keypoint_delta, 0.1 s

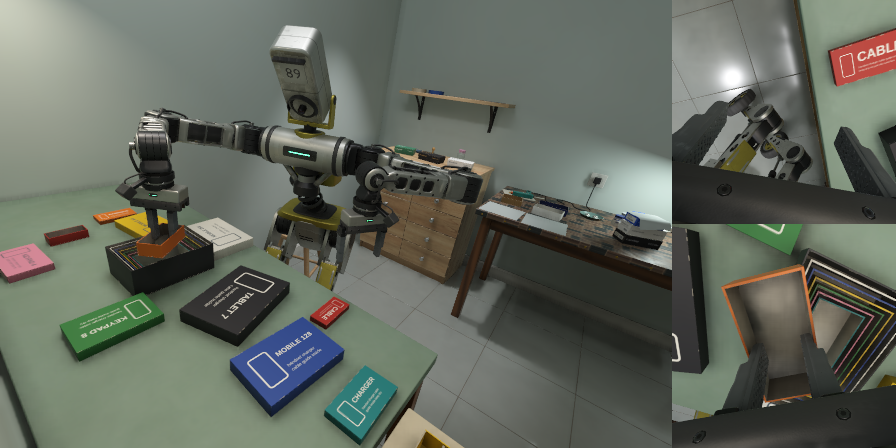R -367 384 686, 0 100 0, -100 0 4, 32. L 106 409 727, 0 100 0, -91 0 -41, 100. Base. Camera 526, 5 41 91, 99 -11 0

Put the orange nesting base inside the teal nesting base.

R493505516503500491496500508 L500500500 B500500500
